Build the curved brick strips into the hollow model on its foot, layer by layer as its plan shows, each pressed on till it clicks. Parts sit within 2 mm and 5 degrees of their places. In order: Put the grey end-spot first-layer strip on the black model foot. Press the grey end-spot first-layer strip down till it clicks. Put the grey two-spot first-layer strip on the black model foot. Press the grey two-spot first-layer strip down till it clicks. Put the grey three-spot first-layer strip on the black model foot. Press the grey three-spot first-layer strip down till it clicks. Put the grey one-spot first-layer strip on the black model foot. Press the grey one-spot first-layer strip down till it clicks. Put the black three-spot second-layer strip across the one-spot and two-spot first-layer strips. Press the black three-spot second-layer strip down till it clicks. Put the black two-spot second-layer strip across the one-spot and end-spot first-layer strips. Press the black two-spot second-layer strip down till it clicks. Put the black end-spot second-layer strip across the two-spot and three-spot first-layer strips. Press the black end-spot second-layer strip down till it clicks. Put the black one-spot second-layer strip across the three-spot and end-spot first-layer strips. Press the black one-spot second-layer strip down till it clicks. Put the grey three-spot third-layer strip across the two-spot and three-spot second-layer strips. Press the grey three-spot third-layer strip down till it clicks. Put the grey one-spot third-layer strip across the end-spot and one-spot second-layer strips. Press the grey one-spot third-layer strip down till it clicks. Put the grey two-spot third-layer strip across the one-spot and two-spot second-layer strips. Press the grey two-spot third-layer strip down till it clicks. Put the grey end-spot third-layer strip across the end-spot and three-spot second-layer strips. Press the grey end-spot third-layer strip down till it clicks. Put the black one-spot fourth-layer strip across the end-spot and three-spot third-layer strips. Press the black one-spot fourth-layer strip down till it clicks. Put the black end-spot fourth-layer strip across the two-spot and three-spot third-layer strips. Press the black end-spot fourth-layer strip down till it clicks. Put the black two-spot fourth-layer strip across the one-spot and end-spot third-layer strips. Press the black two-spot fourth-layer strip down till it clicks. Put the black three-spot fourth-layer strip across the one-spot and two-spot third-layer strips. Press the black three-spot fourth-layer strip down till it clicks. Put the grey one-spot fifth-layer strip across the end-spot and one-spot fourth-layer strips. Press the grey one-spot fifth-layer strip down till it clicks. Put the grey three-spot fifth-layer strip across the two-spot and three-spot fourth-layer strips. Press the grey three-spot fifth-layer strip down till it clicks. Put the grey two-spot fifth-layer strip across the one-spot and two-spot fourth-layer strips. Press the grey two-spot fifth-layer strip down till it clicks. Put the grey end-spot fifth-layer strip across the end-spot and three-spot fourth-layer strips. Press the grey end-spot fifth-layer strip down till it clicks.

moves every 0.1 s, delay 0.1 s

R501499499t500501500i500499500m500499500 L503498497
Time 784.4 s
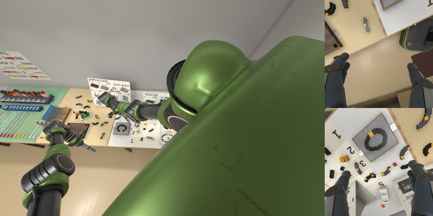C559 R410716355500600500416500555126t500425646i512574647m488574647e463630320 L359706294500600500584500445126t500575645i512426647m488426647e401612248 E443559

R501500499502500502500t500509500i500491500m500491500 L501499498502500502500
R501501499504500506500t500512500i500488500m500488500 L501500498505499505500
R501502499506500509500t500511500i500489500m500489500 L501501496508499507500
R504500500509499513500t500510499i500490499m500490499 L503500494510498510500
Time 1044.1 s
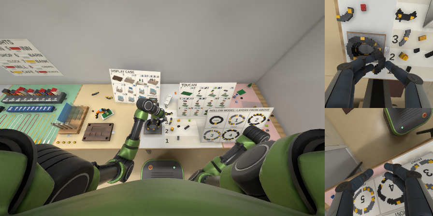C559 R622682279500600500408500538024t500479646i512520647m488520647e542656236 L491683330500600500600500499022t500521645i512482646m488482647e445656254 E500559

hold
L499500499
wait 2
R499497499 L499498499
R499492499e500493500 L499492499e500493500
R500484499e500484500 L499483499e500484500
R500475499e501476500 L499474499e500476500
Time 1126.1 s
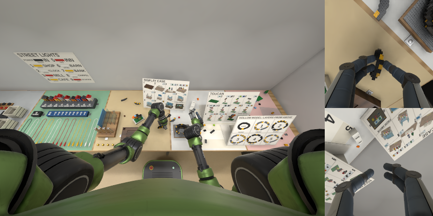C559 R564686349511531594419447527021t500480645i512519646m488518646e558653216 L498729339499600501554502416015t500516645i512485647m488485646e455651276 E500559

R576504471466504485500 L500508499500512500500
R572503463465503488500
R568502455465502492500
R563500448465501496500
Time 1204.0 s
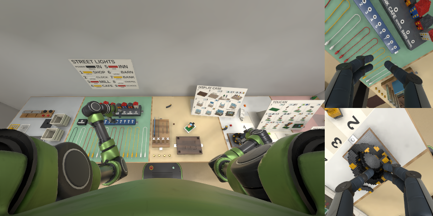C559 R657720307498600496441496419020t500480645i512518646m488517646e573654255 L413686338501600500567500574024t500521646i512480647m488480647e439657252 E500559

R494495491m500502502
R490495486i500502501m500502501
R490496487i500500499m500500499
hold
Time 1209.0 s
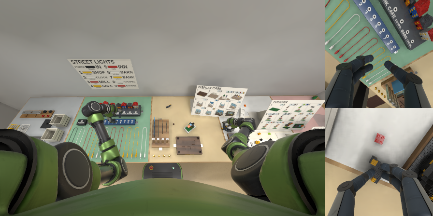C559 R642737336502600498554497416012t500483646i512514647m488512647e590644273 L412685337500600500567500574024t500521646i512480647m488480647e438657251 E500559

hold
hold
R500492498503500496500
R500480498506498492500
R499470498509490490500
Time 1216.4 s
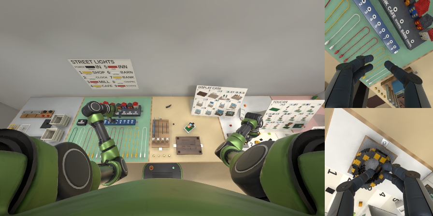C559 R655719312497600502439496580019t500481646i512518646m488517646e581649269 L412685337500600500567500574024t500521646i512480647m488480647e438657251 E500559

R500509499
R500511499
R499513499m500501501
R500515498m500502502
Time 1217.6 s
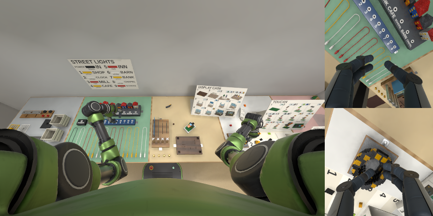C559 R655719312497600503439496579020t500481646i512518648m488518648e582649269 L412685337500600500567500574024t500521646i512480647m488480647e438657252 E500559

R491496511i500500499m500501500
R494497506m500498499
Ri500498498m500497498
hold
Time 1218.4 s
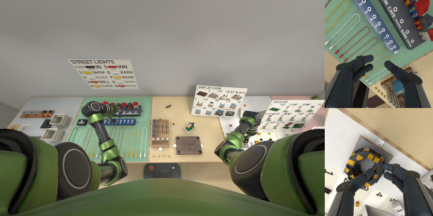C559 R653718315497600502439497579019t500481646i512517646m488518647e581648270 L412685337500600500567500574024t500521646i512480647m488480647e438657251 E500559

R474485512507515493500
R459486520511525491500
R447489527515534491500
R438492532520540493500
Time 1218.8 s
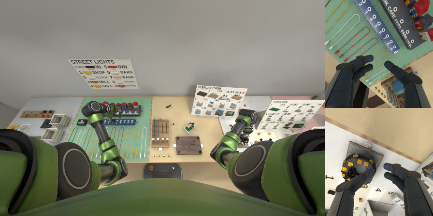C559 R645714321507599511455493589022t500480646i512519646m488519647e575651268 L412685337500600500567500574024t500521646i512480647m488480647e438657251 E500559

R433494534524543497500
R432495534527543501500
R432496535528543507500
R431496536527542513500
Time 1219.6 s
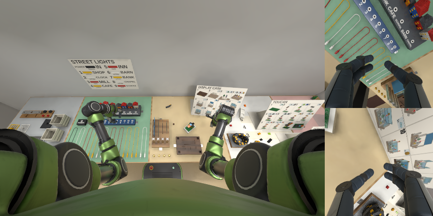C559 R602711345521588543548453574022t500480646i512519646m488519647e560656258 L413685337500600500567500574024t500521646i512480647m488480647e438657251 E500559

R431494541501542532500
R431493541497542531500
R430494541495544529500
R429493542493545526500
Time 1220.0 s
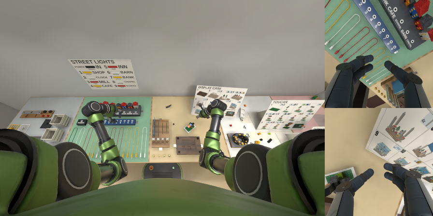C559 R579709359510593536588475540022t500480646i512519646m488519647e560655263 L412685337500600500567500574024t500521646i512480647m488480647e438657251 E500559

R428493542492546524500
R427493542490547521500
R427493543490548518500
R427493543489549515500
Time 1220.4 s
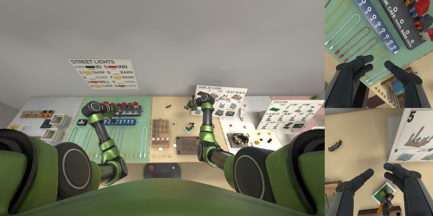C559 R556707372502597523600500490022t500480646i512519646m488519647e558653271 L413685337500600500567500574024t500521646i512480647m488480647e438657251 E500559

R426493543489549512500
R426493544489550509500
R430493541489547506500
R438493537491542503500
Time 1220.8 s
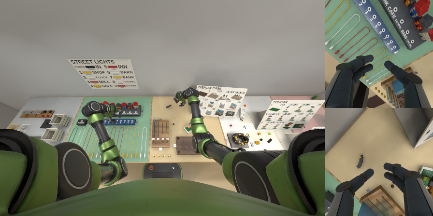C559 R532706386499600509579506438022t500480646i512519646m488519647e552649282 L413685337500600500567500574024t500521646i512480647m488480647e438657251 E500559

R449494530493534501500
R462495523496526500500
R475496515498518500500
R487497507
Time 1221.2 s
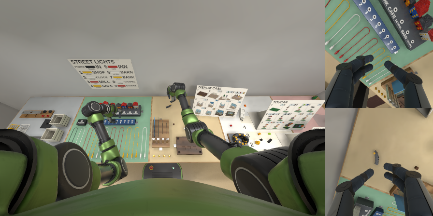C559 R516704395499600500550500413022t500480646i512519646m488519647e543641294 L413685337500600500567500574024t500521646i512480647m488480647e439657251 E500559

R495498502500504500500
hold
hold
hold
hold
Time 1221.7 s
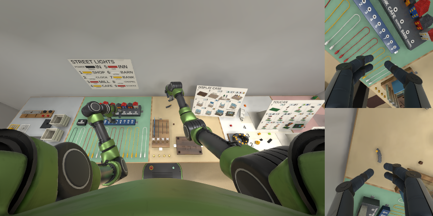C559 R513704397500600499545500411022t500480646i512519646m488519647e541639297 L413685337500600500567500574024t500521646i512480647m488480647e439657251 E500559

hold
R502499499
hold
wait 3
R501502499 L501502499
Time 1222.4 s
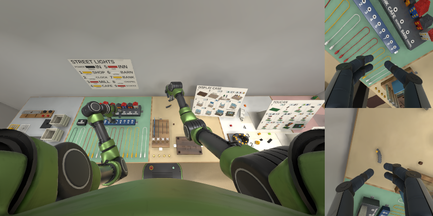C559 R514704397500600499545500411022t500480646i512519646m488519647e541639297 L413685337500600500567500574024t500521646i512480647m488480647e439657251 E500559

R501508499e500507502 L501508499e500508501
R501517499e500516502 L501517499e500517501
R501526499e500524502 L501526499e500525501
R501532499e499526502 L501532499e500528500
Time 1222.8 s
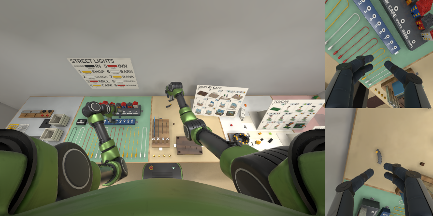C559 R514705397500600500545500411022t500480646i512519646m488519647e541638297 L413686337500600500567500574024t500521646i512480647m488480647e439656251 E500559

R501531499e499526502 L500531499e500528500
R500529499e500526502 L500529498e500527500
R500524499e500526501 L500525498e499527501
R500518498e500526501 L501518498e499526503
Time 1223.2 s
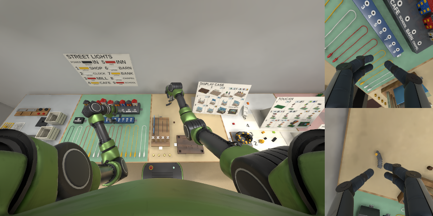C559 R514706397500600499545500411022t500480646i512519646m488519647e541638297 L413687337500600500567500574024t500521646i512480647m488480647e439656250 E500559

hold
hold
R501500499
hold
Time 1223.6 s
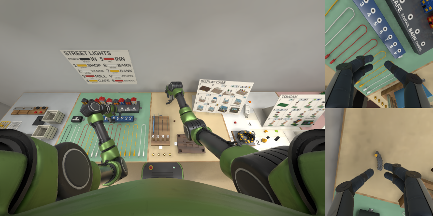C559 R514704397500600499545500411022t500480646i512519646m488519647e541639297 L413685337500600500567500574024t500521646i512480647m488480647e439657251 E500559

hold
R501507499499500499500
R501514498498500498500
R501518498
R501517498498500498500
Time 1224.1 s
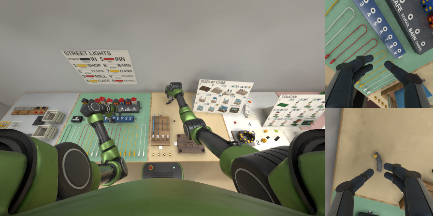C559 R514707397501600498545498411022t500480646i512519646m488519647e540639298 L413685337500600500567500574024t500521646i512480647m488480647e439657251 E500559

R501511498
hold
hold
hold
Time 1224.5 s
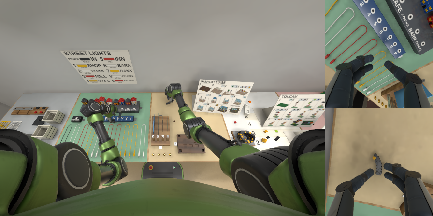C559 R514711396502600497545496411022t500480646i512519646m488519647e540638299 L413685337500600500567500574024t500521646i512480647m488480647e439657251 E500559

R501507499500499501500
R501514499500498501500
R501520499
R501520498500498500500
R500516498
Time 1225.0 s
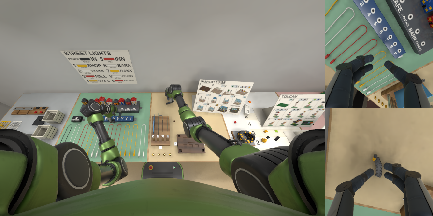C559 R514714396502600497546496411022t500480646i512519646m488519647e540637300 L413685337500600500567500574024t500521646i512480647m488480647e439657251 E500559

R501511498
R500506499
hold
hold
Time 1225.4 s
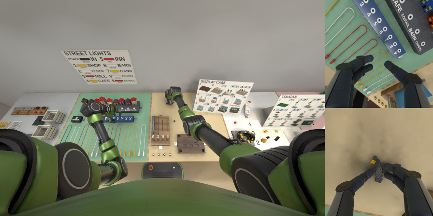C559 R514719396502600496547496412022t500480646i512519646m488519647e540635302 L413685337500600500567500574024t500521646i512480647m488480647e439657251 E500559

hold
Rt500504500i500496500m500496500
Rt500505500i500495500m500495500
Rt500505500m500495500
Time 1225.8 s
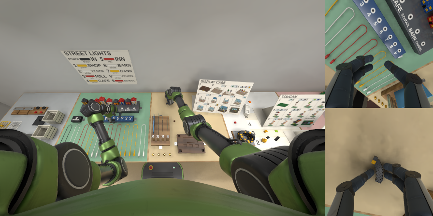C559 R514719396502600497547496412019t500482646i512518647m488517647e540635302 L413685337500600500567500574024t500521646i512480647m488480647e439657251 E500559

Rt500505500i500495500m500495500
Rt500505500i500495500m500495500
Rt500501500i500495500m500499500
Rt500504498i500498499m500498499
Rt500505497i500498498m500497498
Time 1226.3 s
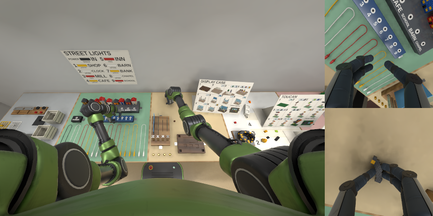C559 R514719396502600497547496412011t500485646i512513647m488513647e540635302 L413685337500600500567500574024t500521646i512480647m488480647e439657251 E500559

R501501498
R501502498t500506499i500496499m500495499
R501504498
hold
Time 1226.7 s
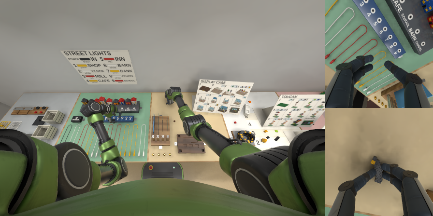C559 R514719396502600497547496412011t500486645i512514646m488513647e540635302 L413685337500600500567500574024t500521646i512480647m488480647e439657251 E500559

hold
hold
hold
R501493498
R501479498
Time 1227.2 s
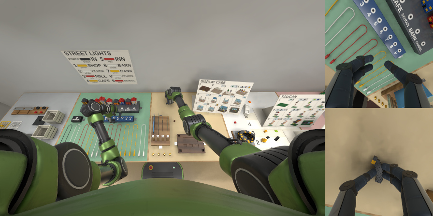C559 R514719397502600497547497412010t500486646i512514647m488514647e540635303 L413685337500600500567500574024t500521646i512480647m488480647e439657251 E500559

R502458498
R504441498
R516436489
R530440481500499500500
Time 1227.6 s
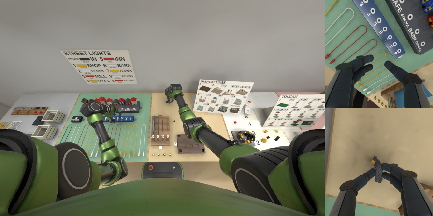C559 R514709396502600497547496412010t500486646i512513647m488513647e540638298 L413685337500600500567500574024t500521646i512480647m488480647e439657250 E500559

R548458470
R561476463
R569491457499499500500
R572497456
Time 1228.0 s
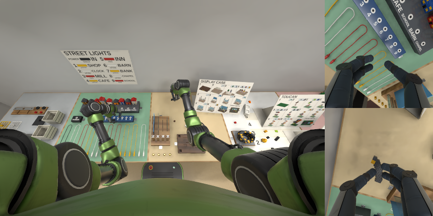C559 R527693389502600497548497412010t500486646i512513647m488513647e547645289 L413685337500600500567500574024t500521646i512480647m488480647e439657251 E500559

R572500455499499500500
R572500456499499500500
R571500456
R571500456499499500500
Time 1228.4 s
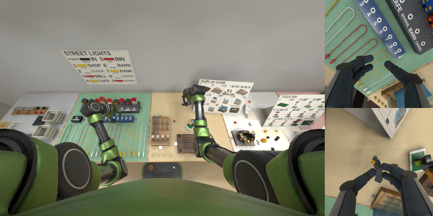C559 R550693374501600497549497413010t500486646i512513647m488513647e554651275 L413685337500600500567500574024t500521646i512480647m488480647e438657251 E500559

R571500456
R572500456
R571500456500499499500
R571500455
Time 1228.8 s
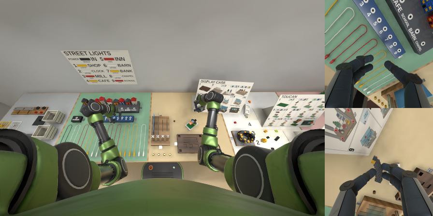C559 R573693360501600497550497413010t500486646i512513647m488513647e559654265 L413685337500600500567500574024t500521646i512480647m488480647e438657251 E500559

R571500455499499499500
R571499456499499500500
R571499456
R571499456
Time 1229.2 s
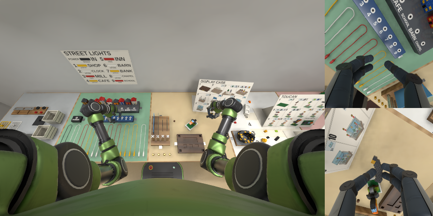C559 R596693346501600497551497414010t500486646i512513647m488513647e562655260 L413685337500600500567500574024t500521646i512480647m488480647e438657251 E500559

R571500456500499499500
R571499456
R571500456499499499500
R571499456499499499500
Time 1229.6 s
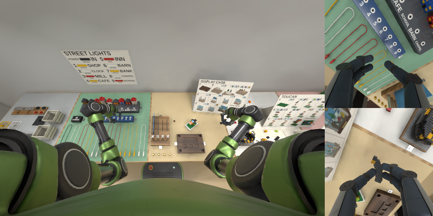C559 R620693332501600497551497414010t500486646i512513647m488513647e568654259 L413685337500600500567500574024t500521646i512480647m488480647e438657251 E500559

R571499456
R571499456
R570500456499499500500
R568501457
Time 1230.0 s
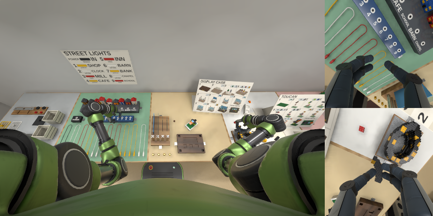C559 R643693318501600497552497415010t500486646i512513647m488513647e579652260 L412685337500600500567500574024t500521646i512480647m488480647e438657251 E500559

R560507462
R549513469500499499500
R532519479
R518520487
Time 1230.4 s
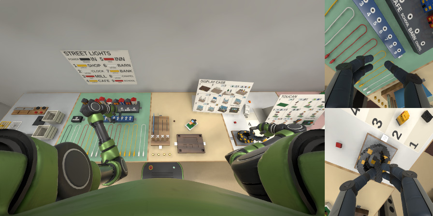C559 R663695305501600497553497415010t500486646i512513647m488513647e593646260 L412685337500600500567500574024t500521646i512480647m488480647e438657251 E500559

R507514494
hold
hold
R499500499 L499500499
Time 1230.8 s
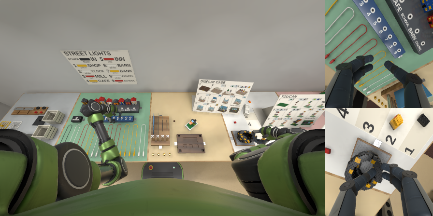C559 R668701302501600497554496416010t500486646i512513647m488513647e596645260 L412685337500600500567500574024t500521646i512480647m488480647e438657251 E500559

hold
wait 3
R497498500
hold
hold
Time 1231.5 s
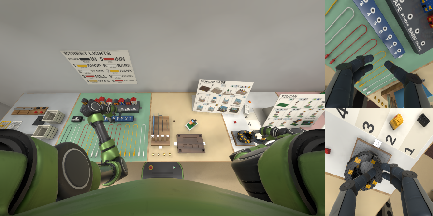C559 R668701302502600497553496416010t500486646i512513647m488513647e596645260 L412685337500600500567500574024t500521646i512480647m488480647e438657251 E500559

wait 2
R499501499
R499503499500499500500
R499505499
R499505500
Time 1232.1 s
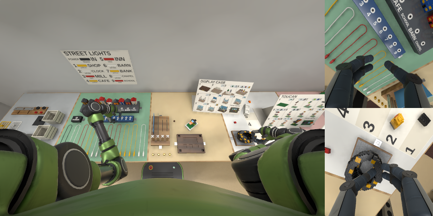C559 R668701302502600497554496416010t500486646i512513647m488513647e595645260 L412685337500600500567500574024t500521646i512480647m488480647e438657251 E500559

R498504500
R498503501
R498502501
R498502500
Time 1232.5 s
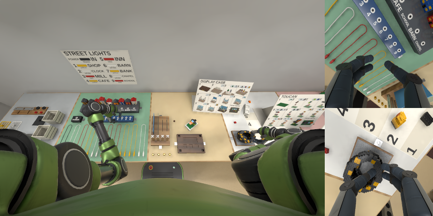C559 R668703303502600496554496416010t500486646i512513647m488513647e595645260 L412685337500600500567500574024t500521646i512480647m488480647e438657251 E500559

hold
R499501499
hold
hold
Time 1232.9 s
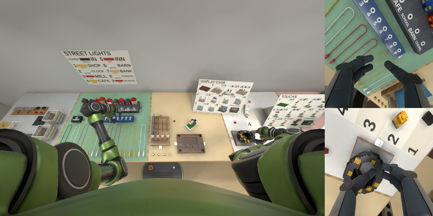C559 R667704303502600496554496416010t500486646i512513647m488513647e595645260 L412685337500600500567500574024t500521646i512480647m488480647e438657251 E500559

hold
Rt500503499i500498499m500497499
Rt500499500i500499500m500499500
Rt500498500i500502500m500502500
Rt500497500i500503500m500503500
Rt500496500i500504500m500504500
Rt500497500
Rt500499500i500501500
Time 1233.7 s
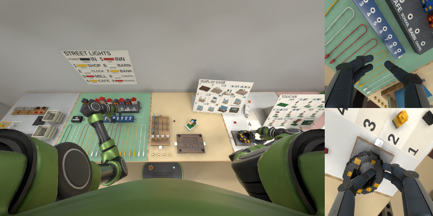C559 R667704303502600496554496416017t500482646i512517647m488516647e595645260 L412685337500600500567500574024t500521646i512480647m488480647e438657251 E500559

Rm500500499
R499498499t500501499
R499496499
R499493499
R499491499
R498491500
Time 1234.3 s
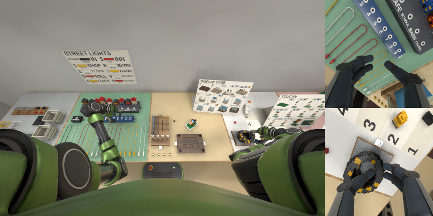C559 R667703303502600496554496416018t500482645i512517647m488517647e595645260 L412685337500600500567500574024t500521646i512480647m488480647e438657251 E500559

R498493502
R497495503
hold
hold
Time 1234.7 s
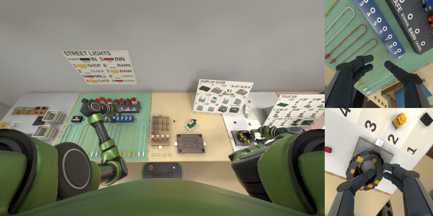C559 R667701304502600496554496416018t500482645i512517647m488517647e595645260 L412685337500600500567500574024t500521646i512480647m488480647e438657251 E500559

hold
hold
R497499503
R494499507
R493500509
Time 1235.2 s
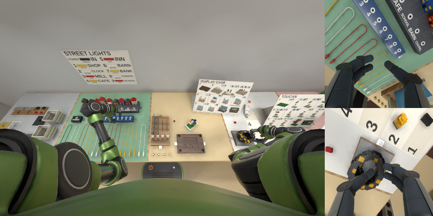C559 R666701304502600496554496416018t500482645i512517647m488517647e595645260 L412685337500600500567500574024t500521646i512480647m488480647e438657251 E500559

R494501508
R496503504
R498505501
R499508499
